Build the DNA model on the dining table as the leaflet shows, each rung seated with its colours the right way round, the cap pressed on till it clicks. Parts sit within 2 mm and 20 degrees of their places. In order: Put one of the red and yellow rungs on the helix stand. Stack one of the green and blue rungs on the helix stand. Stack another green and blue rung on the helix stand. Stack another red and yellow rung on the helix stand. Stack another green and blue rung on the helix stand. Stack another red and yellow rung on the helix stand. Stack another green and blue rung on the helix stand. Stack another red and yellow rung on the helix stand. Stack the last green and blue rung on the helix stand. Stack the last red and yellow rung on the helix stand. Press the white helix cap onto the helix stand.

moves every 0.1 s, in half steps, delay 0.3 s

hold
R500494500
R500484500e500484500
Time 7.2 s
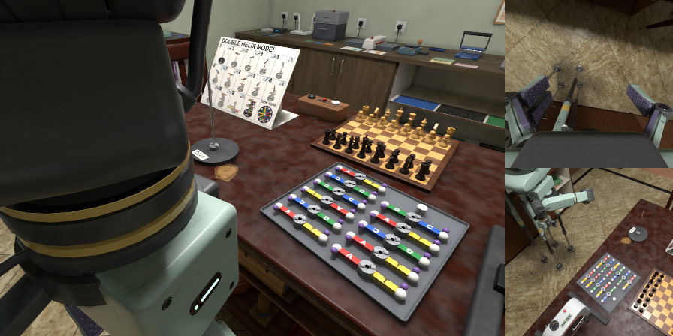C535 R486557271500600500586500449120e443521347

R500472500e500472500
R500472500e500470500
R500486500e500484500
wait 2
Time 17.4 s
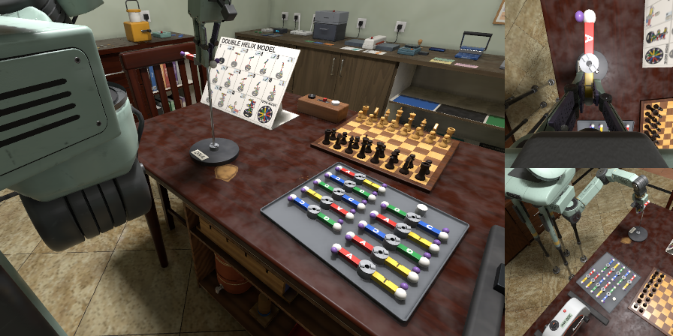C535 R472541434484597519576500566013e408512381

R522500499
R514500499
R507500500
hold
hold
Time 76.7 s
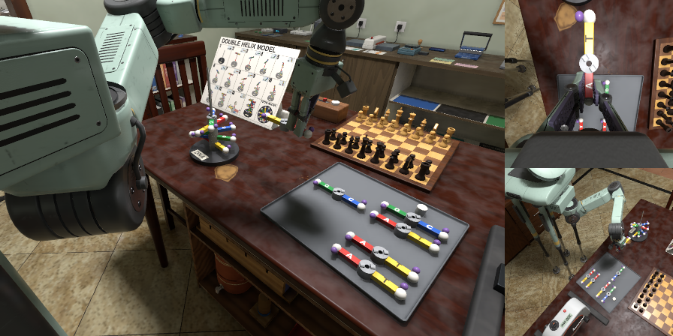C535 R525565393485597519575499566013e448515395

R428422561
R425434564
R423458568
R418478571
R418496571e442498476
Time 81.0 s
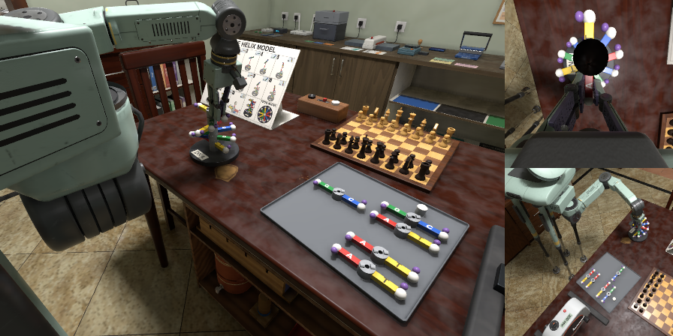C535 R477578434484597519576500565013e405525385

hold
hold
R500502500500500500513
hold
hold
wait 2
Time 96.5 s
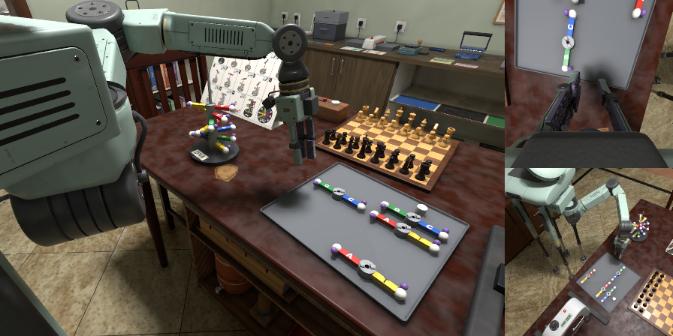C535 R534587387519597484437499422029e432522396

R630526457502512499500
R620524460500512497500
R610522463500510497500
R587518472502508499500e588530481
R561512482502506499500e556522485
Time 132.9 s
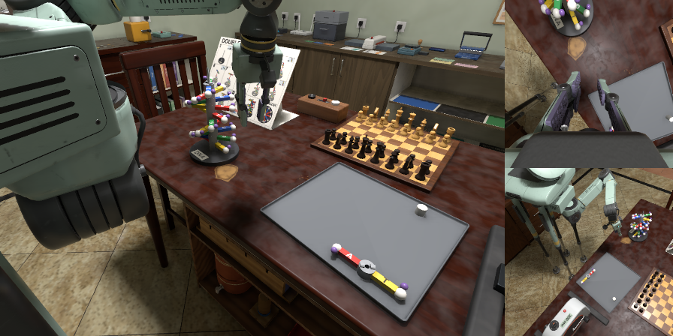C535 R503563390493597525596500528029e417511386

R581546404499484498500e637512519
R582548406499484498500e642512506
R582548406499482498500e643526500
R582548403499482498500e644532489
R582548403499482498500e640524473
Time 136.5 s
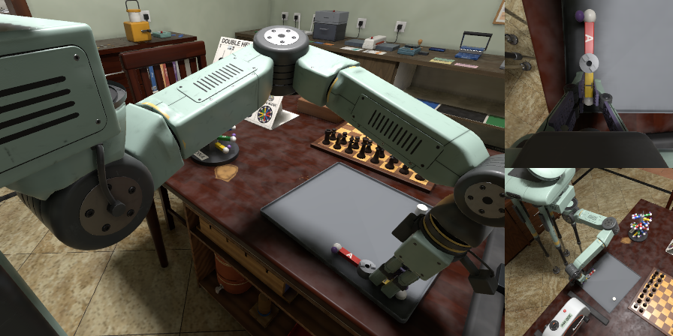C535 R561609322484597519576500565013e513530377

hold
R500492500
R498484501
R496468505500496500500
R490454513500488500500
R476442531501472502500
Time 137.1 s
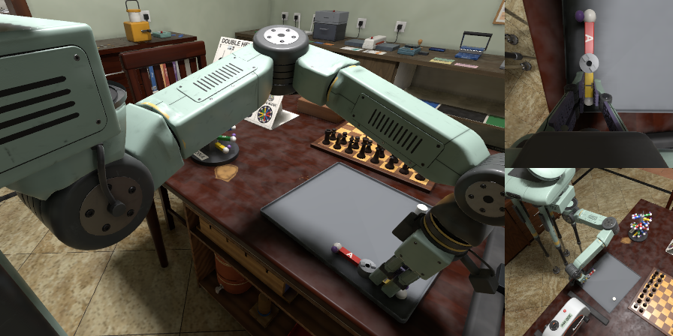C535 R561609322484597519576500565013e513530377

R460438553501456502500
R444438575500438500500
R430442587500424500500
R425442594500418503500e378486557
R425442596500416503500e374502552
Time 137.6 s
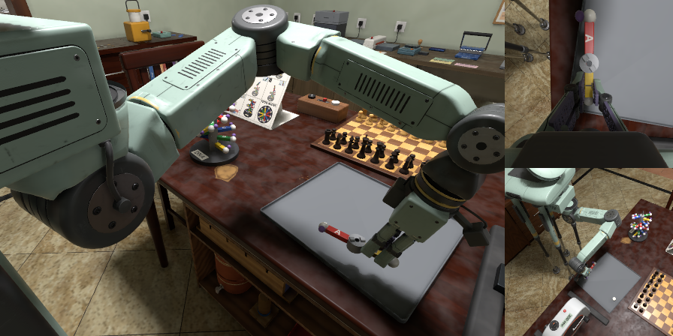C535 R555595330480597514558500581013e504523381

R424442599500414503500
R423442598501414502500
R423442598501414502500
R425442596500416503500e372500506
R428444597500416503500e383510500
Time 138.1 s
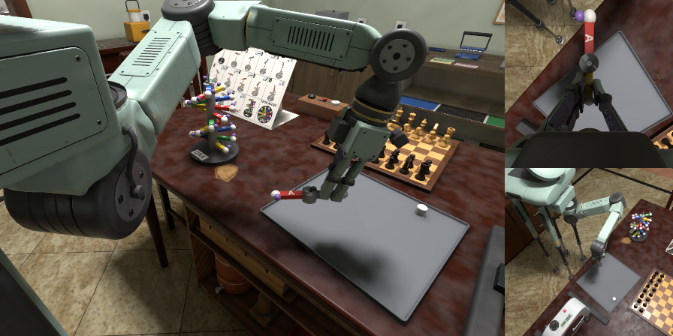C535 R536580354476597497489500599013e473518394

R426442601500414503500
R426444595501418502500
R426442595501418502500
R428442597500416500500e414486465
R427442600500416500500e425504474
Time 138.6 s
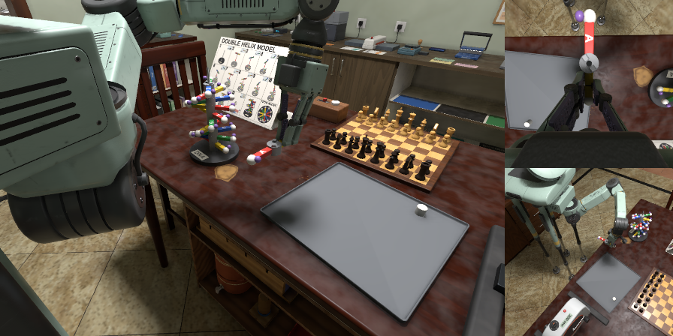C535 R516565379484597481423500564013e439515394

R426444598498416501500e437500472
R428444597500418503500
R427442600501416502500
R429446598501420502500e471486474
R429456596501432502500e477508490
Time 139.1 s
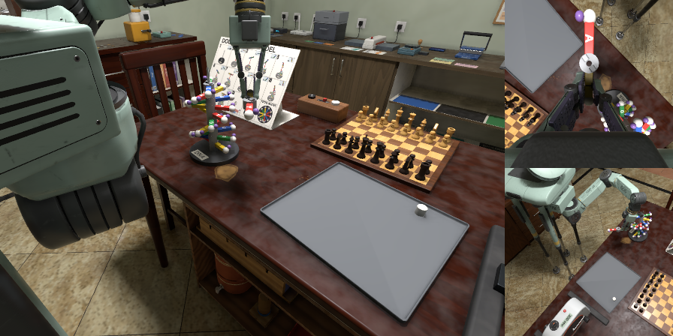C535 R498550404502597474400500494013e417512386

R429470596501448502500
R431486594501466502500
R433500590501482502500
R438508584
R445512574
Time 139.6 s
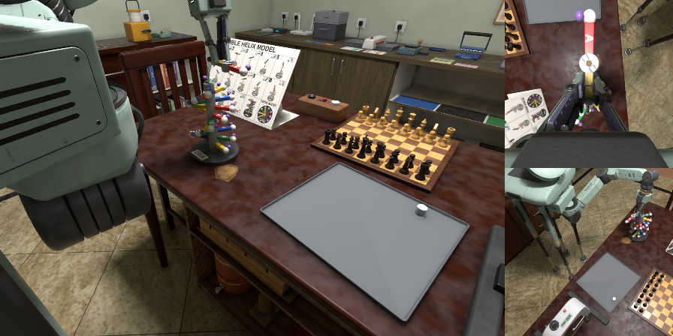C535 R479539429516597480421500438013e410510381

R462510553
R478508531e515498506
R492504513
hold
R501500502
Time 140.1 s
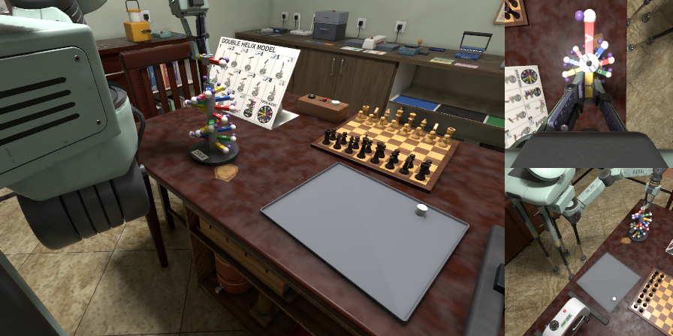C535 R465540447517597480425500434013e414512385

hold
hold
hold
R500504500
R501506502
R500508503
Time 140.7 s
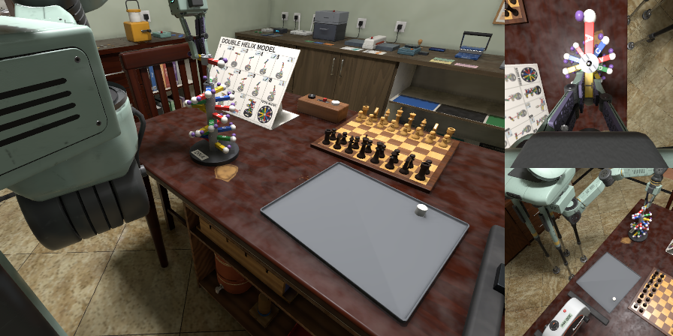C535 R464540448516597481425500434013e415511385

R500508503
R500510500
R500510500
R500510500
R500510500
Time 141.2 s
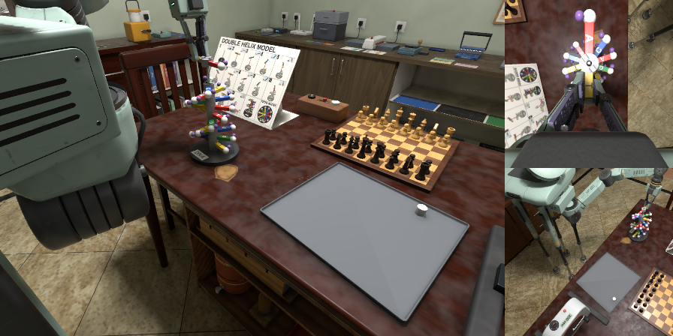C535 R465542449516597481424500435013e415512385

R500510500
R500510500
R500508500
R500506500
hold
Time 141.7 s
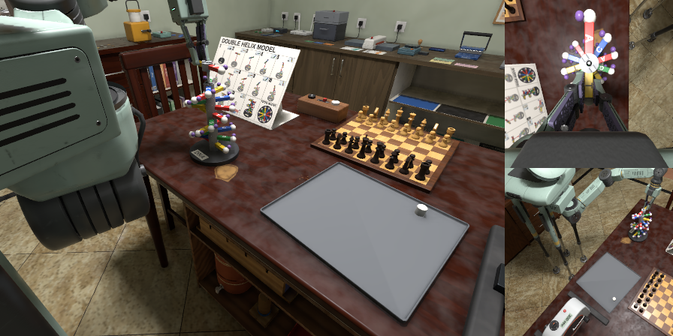C535 R465545449516597481424500435013e414513385

hold
hold
R501506502
R501514502
R500522500
R498528501
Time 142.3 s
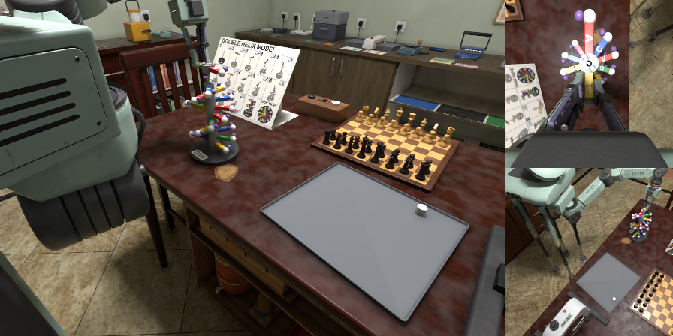C535 R465546449516597481424500434013e413514385

R498528501
R498524501
R500518500
R500510500
hold
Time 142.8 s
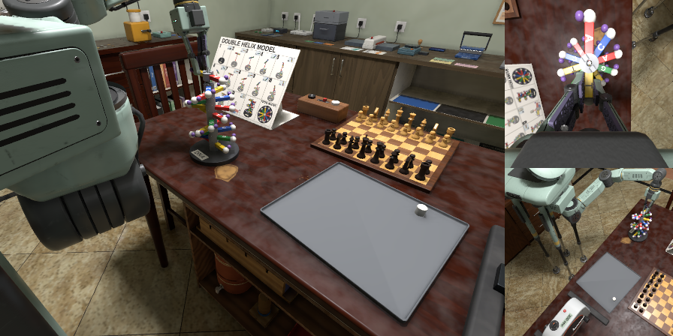C535 R465552449516597481424499435013e411516385

R500502500
hold
hold
R501502502500500500513
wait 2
R500500500
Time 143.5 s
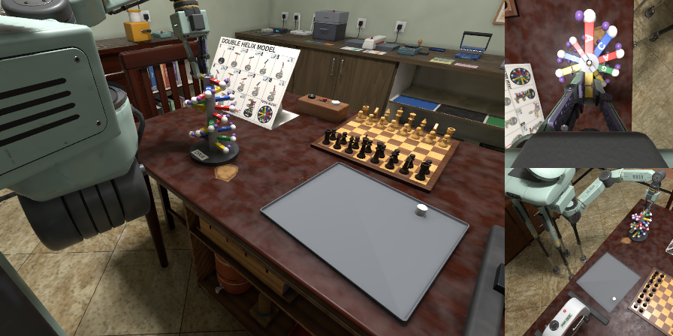C535 R465554449516597481424500434013e410517385

hold
hold
R498496501
R498490501
R502480506
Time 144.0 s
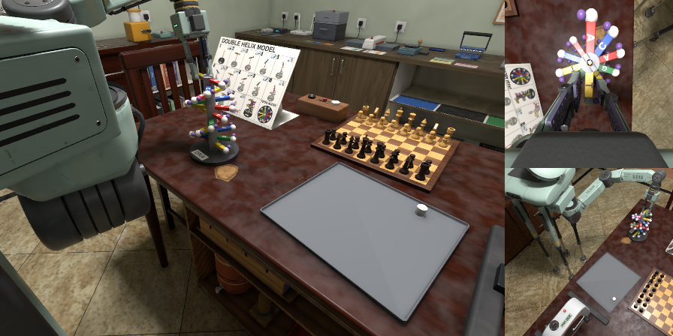C535 R465554449516597481424500434026e411517385

R508470511
R527466522500500500506
R551466534
R577472542501500502512
R596482545
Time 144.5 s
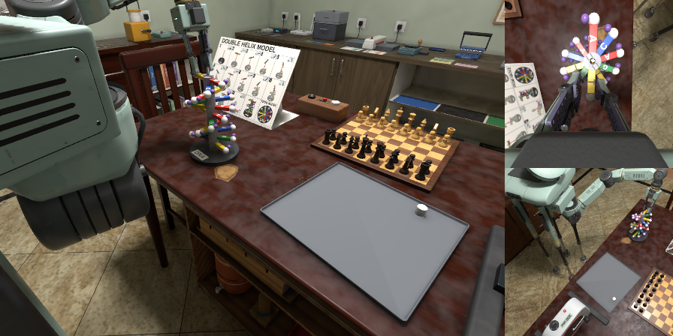C535 R465549451516597481425500434026e413516386

R608494534503500500505
R607510510504500502500
R606522481
R598534451505500504500
R598542431505500504500
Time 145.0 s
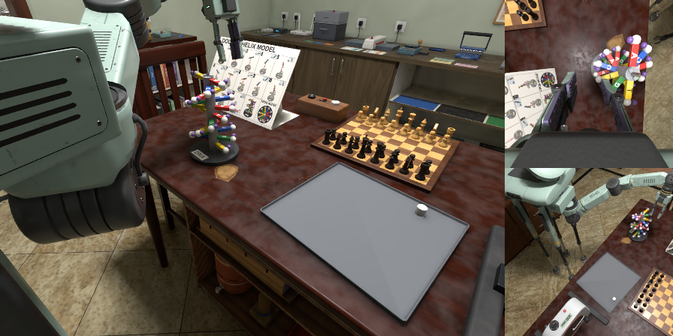C535 R488544460516597481424500434042e439515394

R592546423505500504500
R592546423504500502500
R594546422504500502500
R594546419504500502500
R594546419504500502500
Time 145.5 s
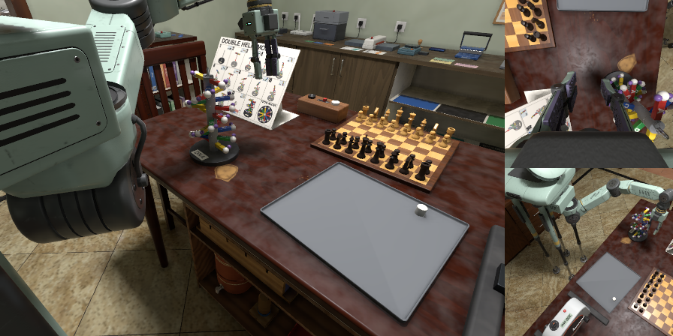C535 R513554445512598485424499435042e441515395

R594546419504500502500e541526514
R592546423504500502500e552530516
R596548421502500503500e560522510
R592546423505498504500e568506501
R591544422505500504500e573508498
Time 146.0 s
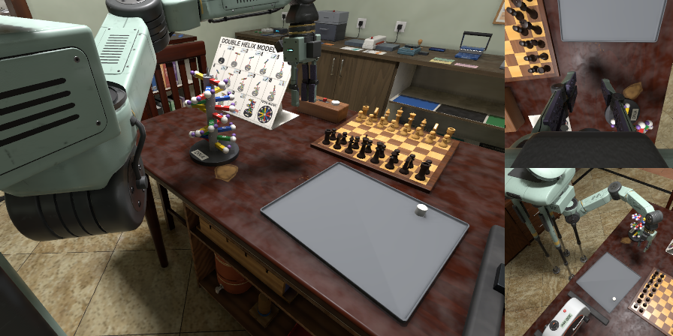C535 R537566425509599489424500435042e448517396

R592546423504500502500
R596546421504500502500
R594546422504500502500
R594544422505500504500
R594546422505500504500
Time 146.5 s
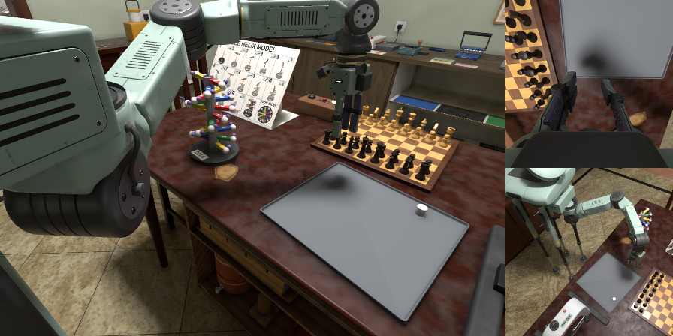C535 R561578405506600493425500434042e466521397

R592546423504500502500
R592546423504500502500
R588542427504500502500
R578538434504500502500
R562532449504500502500
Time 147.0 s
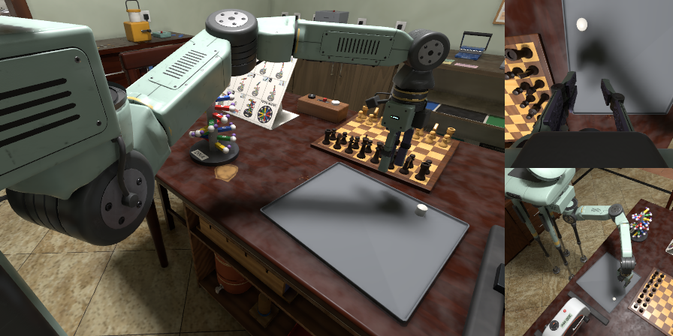C535 R585590384502600497425499434042e491525390

R540520467
R524510482
hold
R502500499
R500500500
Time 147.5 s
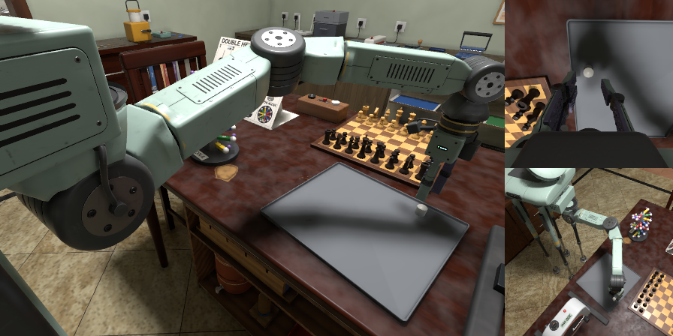C535 R601598371499600500425499434042e511531378

hold
R500506500
R500518500
R499534498
R499546498
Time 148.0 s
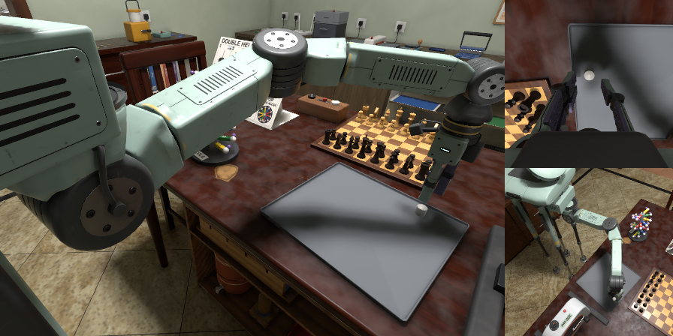C535 R602598370500600500425500434042e512532378

R499548498
R500540500
R500526500502500499500
R500514500
hold
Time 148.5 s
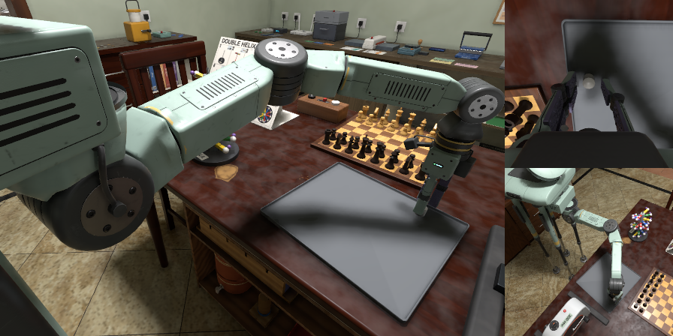C535 R602608370500600500425499434042e512536379

R500502500
R500500500500500500460
R500500500500500500460
R500500500500500500460
R500500500500500500463
hold
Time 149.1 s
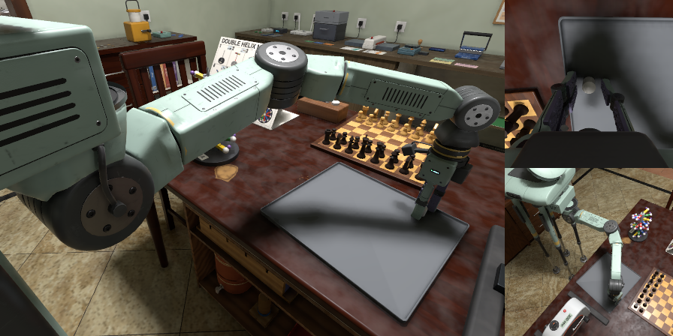C535 R602611370500600500425500434042e512537379

hold
hold
hold
hold
hold
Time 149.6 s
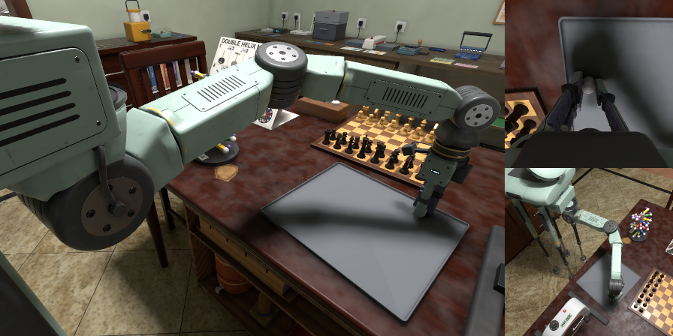C535 R602611370500600500425500434020e512537379

R500492500
R500482500
R494466502
R483454508
R464444519
R442438533
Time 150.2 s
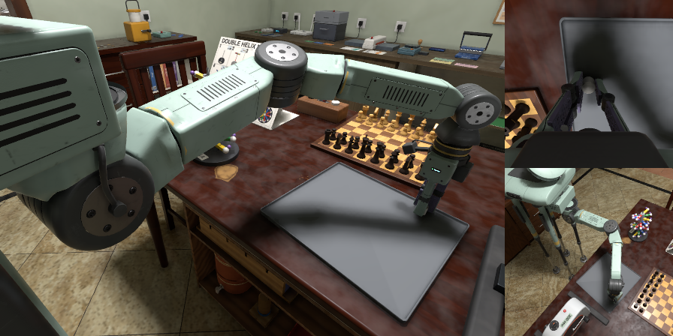C535 R602609370500600500425500434020e512536379

R419440546
R402442553
R393444558
R387442560e389466538
R389444558e390492537
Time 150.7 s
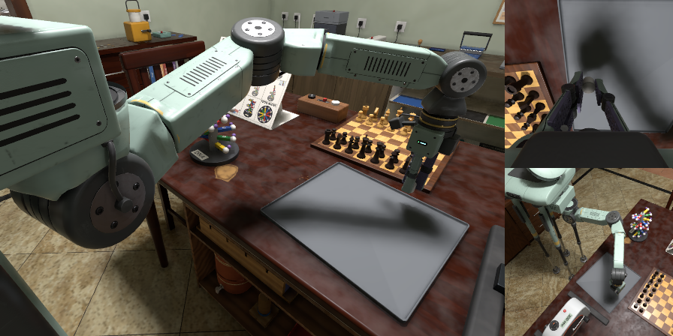C535 R590595376501600501425501434020e500527386

R388444561e391500532
R388442564e393492520
R390442560
R392444559
R392444559
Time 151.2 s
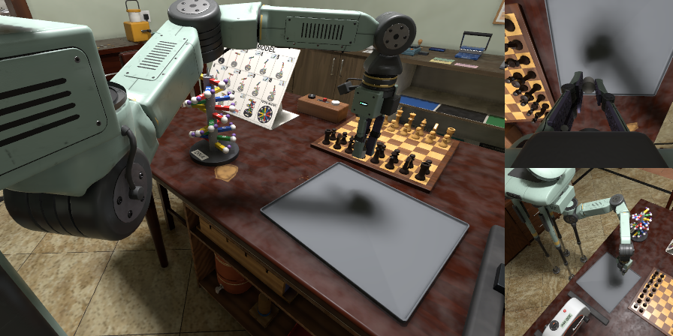C535 R563580391501600501425501434020e472521396

R390444560
R390444560
R391442562
R390442560
R392444559e432494479
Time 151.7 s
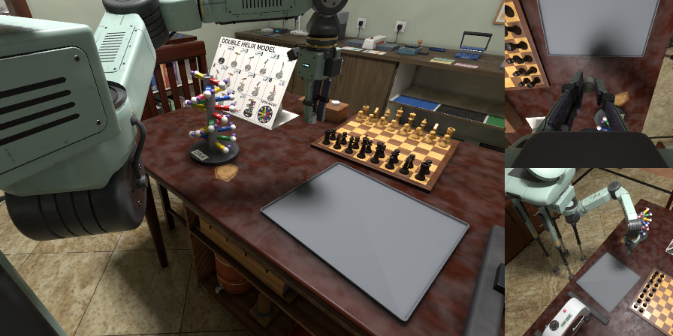C535 R534566406501600500425501434020e445515395

R393444560
R390444563
R388448561
R390460560
R398474557
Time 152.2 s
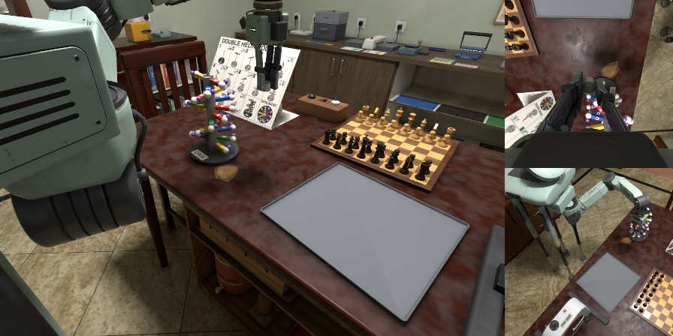C535 R507551422501600500425501434020e425512389

R404486552e467496480
R420494543e472498483
R444498529
R464500519
R484502509
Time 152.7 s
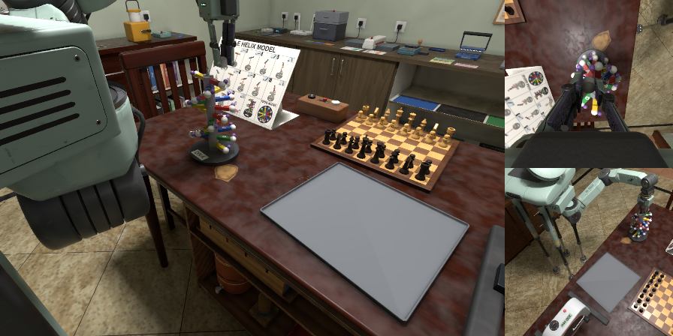C535 R479542437501600500425500434020e413511383

hold
hold
hold
hold
R500504500
